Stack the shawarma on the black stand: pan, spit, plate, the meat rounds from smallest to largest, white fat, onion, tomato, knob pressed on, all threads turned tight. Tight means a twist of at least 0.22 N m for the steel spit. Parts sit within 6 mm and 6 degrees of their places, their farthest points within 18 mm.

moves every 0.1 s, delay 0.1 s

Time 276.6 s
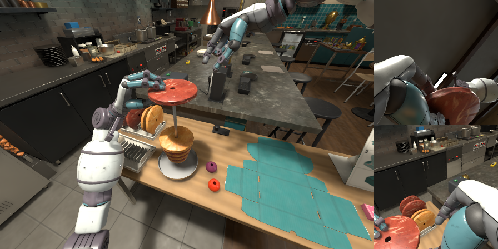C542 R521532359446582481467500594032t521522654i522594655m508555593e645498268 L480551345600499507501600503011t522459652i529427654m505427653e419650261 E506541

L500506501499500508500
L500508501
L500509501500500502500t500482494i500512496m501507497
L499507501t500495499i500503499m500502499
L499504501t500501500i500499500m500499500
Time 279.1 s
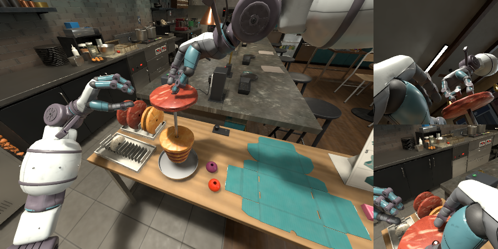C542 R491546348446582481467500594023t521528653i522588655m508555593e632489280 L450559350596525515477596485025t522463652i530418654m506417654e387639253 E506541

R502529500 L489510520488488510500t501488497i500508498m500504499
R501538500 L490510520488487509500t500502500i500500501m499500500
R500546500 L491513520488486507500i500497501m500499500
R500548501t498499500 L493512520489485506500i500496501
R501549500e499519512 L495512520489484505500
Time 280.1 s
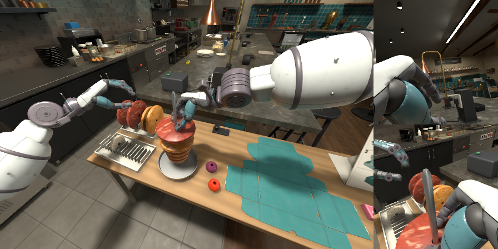C542 R491586349446582481467500594023t522528653i522589655m508555593e630506291 L441573372574555540481574435026t521465653i530418654m506418654e352611241 E506541

R501523500t497495500i499502499 L499514511492486497500e502504498
R501517500i499503499 L499514512491485496500e527538503
R501512501t497496501 L498516513491484495500e542554505
Rt498497501 L497516513491484494500
R501503501 L498518512490484493500
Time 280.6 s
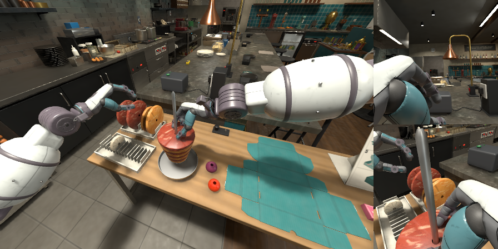C542 R491595348446582481467500594027t520525653i522590654m508555593e631515293 L439580378565557550505563422026t521465653i530418654m506418654e355615240 E506541

Ri499502501 L498517511490484493500
Rt499498500 L499518509490485492500
L499518509490485492500
L498518508489486492500
L498517508489486491500
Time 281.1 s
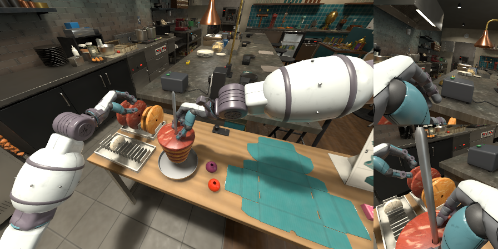C542 R491595348446582481467500594029t520524654i522591655m508555593e631515293 L437589384559558556534545418026t521465653i530418654m506418654e379637244 E506541

Rt500500499 L499518507489486491500
L499518507489487491500
L499518506488488491500
Rt500501500 L499518506488488491500
Rt501502500i500498500 L500517506487488491500
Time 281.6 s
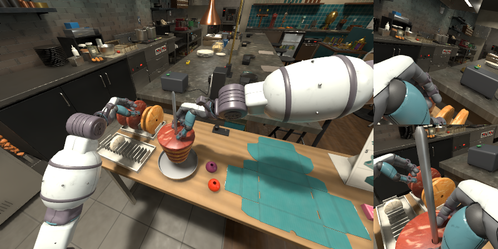C542 R491595348446582481467500594029t521524653i522592655m508555593e631515293 L435599387556559557559520422026t521465653i530418654m506418654e397646248 E506541

Rt501507500i501493499m500500497 L500516507487488492500
Rt501511499i501488498m500499496 L499516507486489492500
Rm500499496 L500516507486489493500
Rt499497501i499504501m500500499 L501514507485489494500
Rt499492501i498509501m500500503 L502513508485489495500
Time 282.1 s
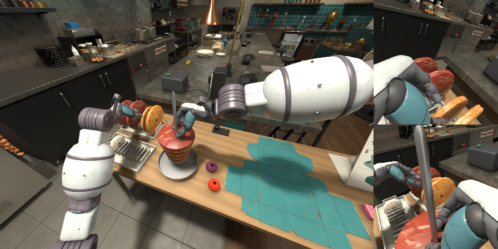C542 R491595348446582481467500594013t522534652i523581653m509554589e631515293 L434607391554564554575493434026t521465653i530418654m506418654e411648257 E506541

Rt499491501i499508501m500500503 L502510507487491496500e511493525
Rt499493500i499505500m500500503 L502508506489493498500e506493520
L500504503493496499500
hold
Rt500499500i500502500
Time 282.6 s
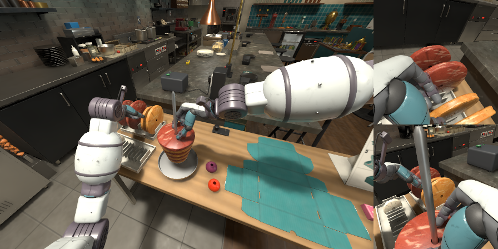C542 R491595349446582481467500594028t521524653i522591654m509554593e631515293 L435612393552571549582477447026t521465653i530418654m506418654e417646268 E506541

hold
Rt500498500i500503500
R506492502i499504500 L501504505
R514481505i499504501 L502510512
R523468509i500501500e509466479 L503513515
R530459511t500501500i500498500 L504514513
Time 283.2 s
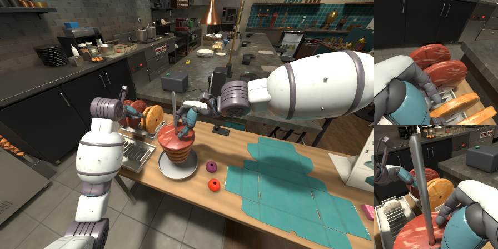C542 R495590350446582481467500594033t521522653i521596655m509554593e633508288 L435614396552571548581477447026t521465653i530418654m506418654e418645269 E506541

R533454512 L504513512
R534455511 L505514511
R534455512 L504512510
R533454512e520504476 L504511509
R529451510e514500480 L502507506t500497500i500504500m500503500
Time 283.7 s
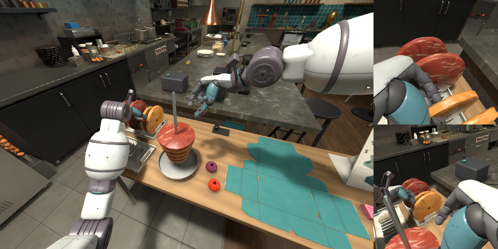C542 R511569355446582482468500595031t521523653i521594655m509554593e642503277 L437620402552571548581477447026t521465653i530418654m506418654e420646269 E506541

R522448508e510495483 L501504503t500496500m500504500
R515446505e504490488 Li500505500m500504500
R508445503e500487492 Lt500497500i500505500m500504500
R503452502e497486495 Lt500501500i499500500m500504500
R501463501 Lt500502500m500501500
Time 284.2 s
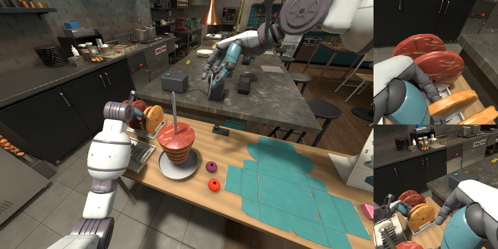C542 R521542359446582481467500595031t521523653i521594655m509554593e646499268 L438622404552571549582477447018t522462653i530423655m506423654e421646270 E506541

R500479500 Lt500493498i500506498m500501499
R500491501 Lt501481495i500513496m500504498
Lt503472491i500519494m500508497
Li500518493m500509496
Li500519493m500510496
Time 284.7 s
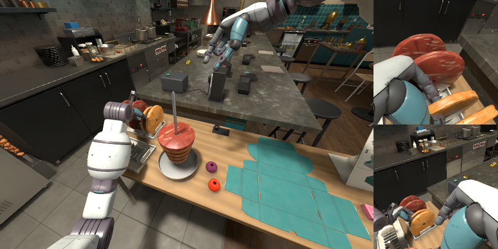C542 R521531359446582481467500594031t521523653i521594655m509554593e645496267 L438622403551571549582477447014t522459652i530425654m506424654e421646270 E506541

L500493500
L500483500t503475491
L500473500
L500469499500500500500
L501469498502497504500e497491515
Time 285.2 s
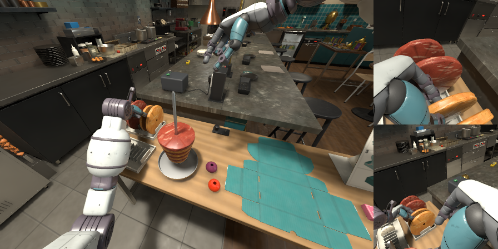C542 R521531359446582481467500594031t521523653i521594655m509554593e645496267 L438617403551571549582477447013t522459653i531426654m506425653e421644272 E506541

L503472498503493508500e498493512
R500500499 L504473498505490511500e501494511
L504472498505488512500e503493512
L498470500506491508500e501492512
L489466504507495502500e497492511
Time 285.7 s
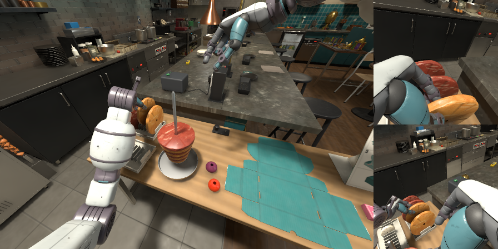C542 R521531359446582481467500594031t521523653i521594655m509554593e645496267 L438601403531574560591494460012t521458652i531426654m506425654e421639281 E506541

L479466507508501494500e494494508
L474467508508506488500e492495505
L474468506507510485500e491494505
L477466504506511484500e492491509
L481464502504511484500e494488514
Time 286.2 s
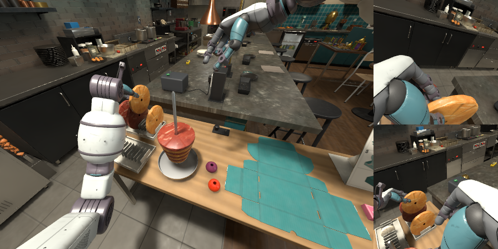C542 R521531359446582481467500594031t521523653i521594655m509554593e645496267 L429586407543563565588487454012t521458652i531426654m505425654e418636284 E506541

L486464499502512484500e495485518
L490463497500513485500
L494463494498513486500
L498462492496513486500
L502463490495514487500e493473524
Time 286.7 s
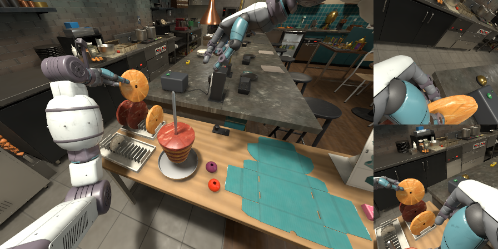C542 R521531359446582481467500594031t521523653i521594655m509554593e645496267 L424566406571546553569466436012t521458652i531426654m505425654e415627294 E506541

L506465489493514488500e478471518
L509467487491513489500e468470513
L511469484489512489500e466470510
L514470482488512490500e468470509
L517473482487512490500e471471507
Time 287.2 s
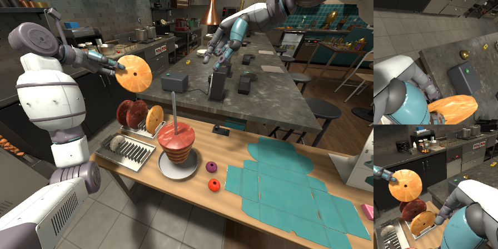C542 R521531359446582481467500594031t521523653i521594655m509554593e645496267 L429547397590534526542442430012t521458652i531426654m505425654e401609305 E506541

L519477481486511491500e474473505
L521480480485510491500e476476503
L523482479484509491500t505476491i498518493e478478502
L524485478484508492500e479481500
L525489477483507492500e480483498
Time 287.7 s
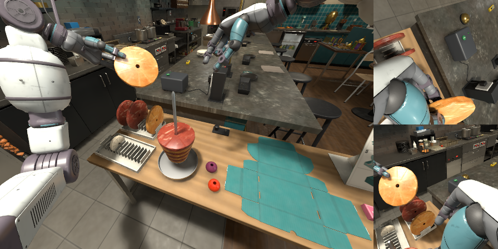C542 R521532359446582481467500594031t521523653i521594655m509554593e645496267 L439537387597524503521423440012t521458652i531427654m506425653e391599306 E506541

L527493476482506492500e481486495
L529496476482506492500e481488493
L530500475482505492500e481491491
L530504473481504493500e480494488
L532508471481504493500e476495484
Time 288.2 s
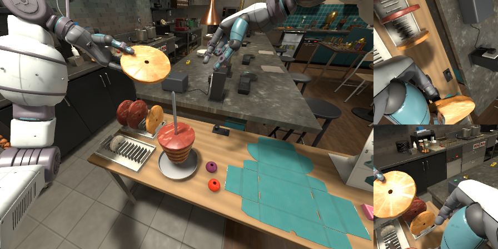C542 R521531359446582481467500594031t521523653i521594655m509554593e645496267 L455533372599509487504405468012t522459652i530427654m505426653e379591303 E506541

L534513470481503492500e471495479
L534520469483503492500e479505478
L532524468485502492500e492519480
L527524473488502493500
L521520481492502495500
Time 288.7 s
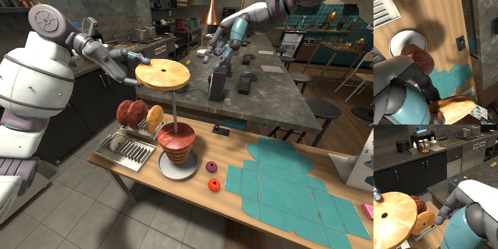C542 R521531359446582481467500594031t521523653i521594655m509554593e645496267 L470539357598493482492400495012t522459652i530427654m505426653e371592295 E506541

L512511490496501497500
L505505495t504475491m501508498
hold
hold
L500508500498501495500
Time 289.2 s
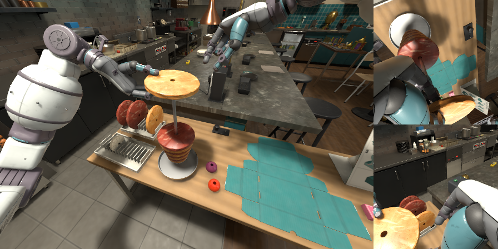C542 R521531359446582481467500594031t521523653i521594655m509554593e645496267 L476544352598488482488401502012t522459652i530427654m506425654e371598291 E506541

L500515500496500492500
L500517501495500492500
L499512500497500494500
L500511499
L501509499
